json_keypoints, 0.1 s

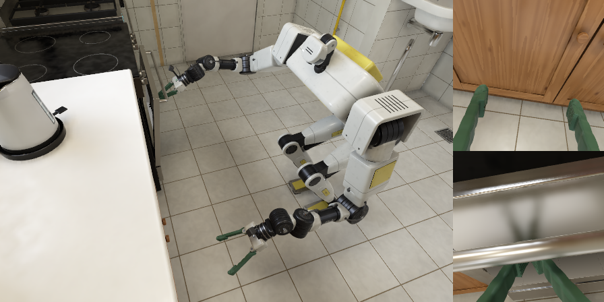R 833 -511 605, 88 0 -47, 1 -100 1, 0. L 741 364 457, 85 0 -53, 0 -100 0, 124. Camera 901 781 1494, -24 -65 -72, -95 32 2
{"right": {"points": [727.3, -511.8, 661.4, 833.0, -501.4, 604.7, 833.1, -521.4, 604.8]}, "left": {"points": [639.2, 363.7, 520.4, 741.1, 291.7, 457.1, 741.0, 435.6, 456.9]}}

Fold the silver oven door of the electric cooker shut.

{"right": {"points": [756.4, -513.0, 668.2, 863.2, -502.8, 613.4, 863.2, -522.8, 613.5]}, "left": {"points": [639.3, 364.3, 520.0, 741.1, 292.1, 456.8, 741.2, 436.0, 456.4]}}
